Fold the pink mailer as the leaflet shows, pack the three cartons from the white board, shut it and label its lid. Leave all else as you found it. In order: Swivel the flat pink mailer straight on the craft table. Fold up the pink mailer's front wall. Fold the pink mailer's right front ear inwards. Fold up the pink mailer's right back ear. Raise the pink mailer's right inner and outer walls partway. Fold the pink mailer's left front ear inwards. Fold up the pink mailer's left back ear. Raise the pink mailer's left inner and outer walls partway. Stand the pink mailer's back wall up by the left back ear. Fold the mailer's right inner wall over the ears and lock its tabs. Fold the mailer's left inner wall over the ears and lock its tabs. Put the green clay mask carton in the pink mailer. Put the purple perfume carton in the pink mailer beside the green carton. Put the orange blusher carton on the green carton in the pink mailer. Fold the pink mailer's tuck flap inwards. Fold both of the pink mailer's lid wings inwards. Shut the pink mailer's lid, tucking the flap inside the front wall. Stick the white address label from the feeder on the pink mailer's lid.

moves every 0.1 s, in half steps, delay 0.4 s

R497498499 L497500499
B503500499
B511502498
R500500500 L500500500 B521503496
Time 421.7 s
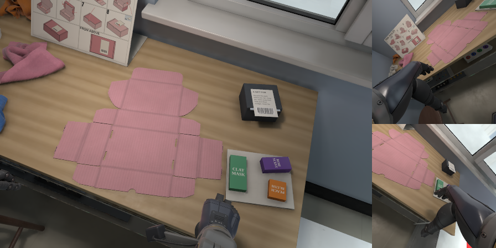C555 R524666297500600500531500595096t515488623i521606624m504606625r487607622l472604602e494670223 L413659302500600500469500405096t515512623i521394624m504394625r487393622l472396602e438651229

B531504494
B540506492
B547507490
B551507489
B553507489
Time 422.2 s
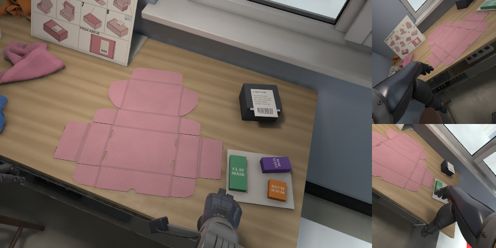C555 R526666301500600500532500595096t515488623i521606624m504606625r487607622l472604602e495670227 L415659308500600500468500405096t515512623i521394624m504394625r487393622l472396602e439651233

B553507489
B552507489
B548507490
B542506491
B534505493
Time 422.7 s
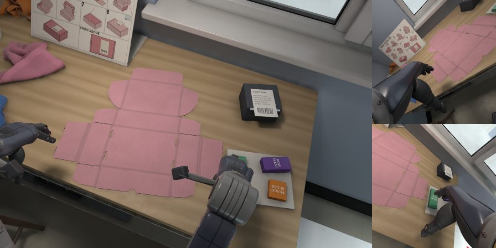C555 R536667325500600500536500593096t515488623i521606624m504606625r487607622l472604602e501670250 L425659336500600500464500407096t515512623i521394624m504394625r487393622l472396602e446651258

B526504495
B516502497
hold
hold
hold
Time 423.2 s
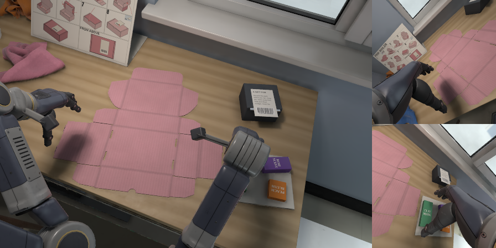C555 R545667344500600500539500592096t515488623i521606624m504606625r487607622l472604602e508670272 L434659360500600500461499408096t515512623i521394624m504394625r487393622l472396602e453651282

hold
hold
hold
hold
hold
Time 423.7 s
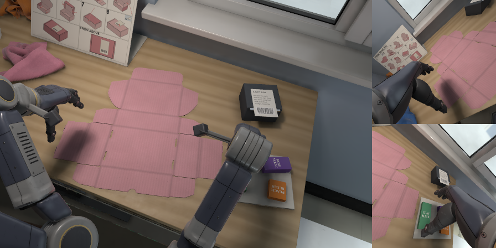C555 R546666345500600500539500592096t515488623i521606624m504606625r487607622l472604602e509670276 L435659361500600500461500408096t515512623i521394624m504394625r487393622l472396602e454651286

hold
hold
hold
R497510499e501510502 L497510499e501510502
R497524499e501526502 L497526499e501526502
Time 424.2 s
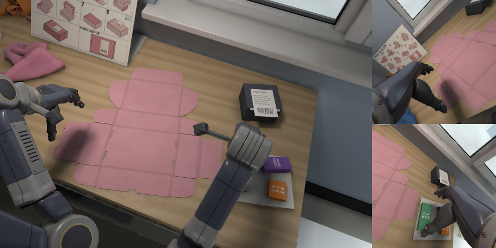C555 R546666346500600500539500592096t515488623i521606624m504606625r487607622l472604602e509670276 L435659362500600500461500408096t515512623i521394624m504394625r487393622l472396602e454651286

R499532498e501532502 L499532498e501534502
R499524498e501526502 L499524498e501526502
R497510499e501512502 L497510499
R497500499 L497502499
hold
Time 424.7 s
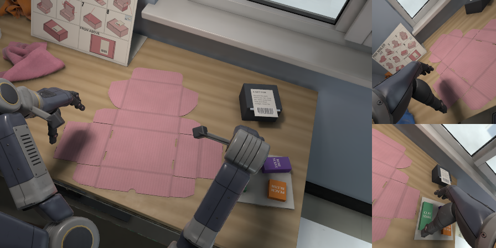C555 R546670346500600500539500592096t515488623i521606624m504606625r487607622l472604602e509673276 L435663362500600500461500408096t515512623i521394624m504394625r487393622l472396602e454654286

hold
hold
Rm500499500
Ri498500500m500485500r500492501l500499501
Ri496500500m500453485r500462496l502480507
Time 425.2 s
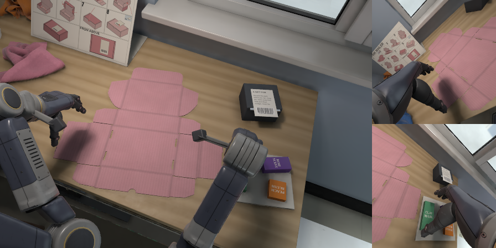C555 R546673346500600500539500592096t515488623i521606624m504606625r487607622l472604602e509676276 L435665362500600500461500408096t515512623i521394624m504394625r487393622l472396602e454658286

Ri495500500m501444465r502437471l505448499
Ri496500500m502456453r502445450l507437472
Rm502481463r502471450l505457452
Rr501494471
Rl500500480
Rr501501497
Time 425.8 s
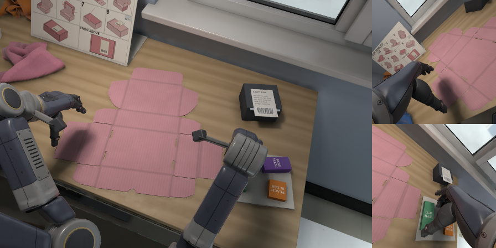C555 R546673346500600500539500592077t515488623i517605624m505554602r488555608l475568608e509676276 L435666362500600500461500408096t515512623i521394624m504394625r487393622l472396602e454658286

Rm500500499l501500498 Lm500501500
Li498500500m500515500r500508501l500501501
Li496500500m500547485r500538496l502520507
Li495500500m501556465r502563471l505552499
Li496500500m502544453r502555450l507563472
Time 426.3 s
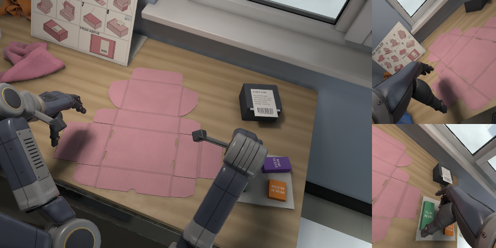C555 R546673346500600500539500592072t515488623i515605624m506544575r490540567l478539561e509676276 L435666362500600500461500408096t515512623i521394624m504394625r487393622l472396602e454658286

Lm502519463r502529451l505543452
Lr501506471
Ll500500480
Lm500500498r501499497
Lm500500499r500500498l501500498
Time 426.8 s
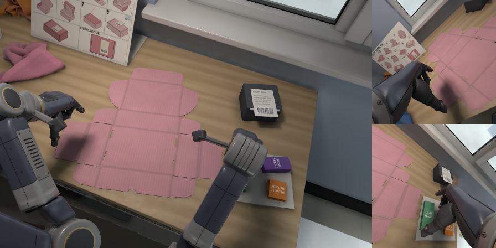C555 R546673346500600500539500592072t515488623i515605624m506544574r491541566l479539560e509676276 L435666362500600500461500408072t515512623i516395624m505454586r489459585l478456591e454658286

R497492503502498499500
R496484510505496496500
R493476518508496494500e513496501
R489466524512494493500e522494500
R487458530516490491500e525492502
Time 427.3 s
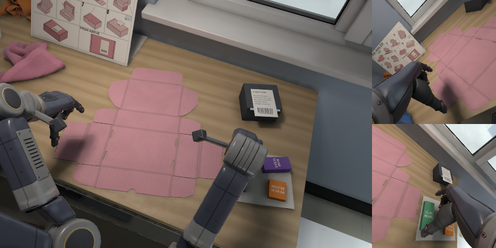C555 R546673346500600500539500592072t515488623i515605624m506544574r491541566l479539560e509676276 L435666362500600500461500408072t515512623i515395624m506456574r490460566l479461560e454658286

R480452535517488488500e528490504
R477448538519486488500e533486501
R469446539519484488500e537484500
R462446538521482487500e540484498
R454452535519478488500e545482494
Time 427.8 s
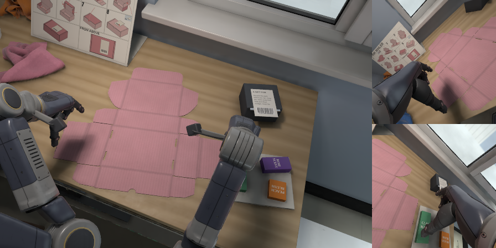C555 R544664353506599511532488594072t515488623i515605624m506544574r491541566l479539560e513675276 L435666362500600500461500408072t515512623i515395624m506456574r490460566l479461560e454658286

R447458529517476488500e548480490
R441466525515476489500e549478488
R436480518511476491500e550476485
R435494510508474492500e550474481
R436508503504474494500e551472476
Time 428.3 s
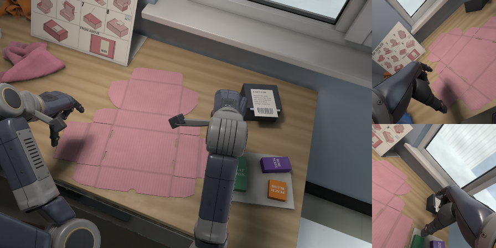C555 R534650365515594529513469594072t515488623i515605624m506544574r491541566l479539560e524670276 L435665362500600500461500408072t515512623i515395624m506456574r490460566l479461560e454658286

R439524495501476497500e549470473
R442538486496476500500e548470471
R447550477492478501500e546470470
R455558471488482503500e541468469
R461562464484484504500e537468469
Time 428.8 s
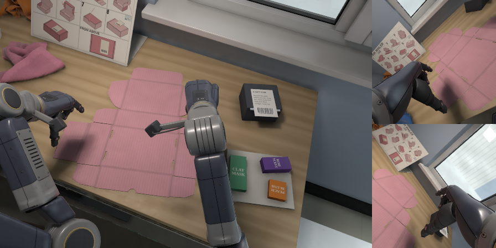C555 R517648369514591540488462591072t515488623i515605624m506544574r491541566l479539560e538663272 L435665362500600500461500408072t515512623i515395624m506456574r490460566l479461560e454657286

R468562459483486507500e532470469
R475562456483490507500e529472470
R481560456483492507500e525474472
R486554458483494507500e520476476
R489544463485496506500e516480480
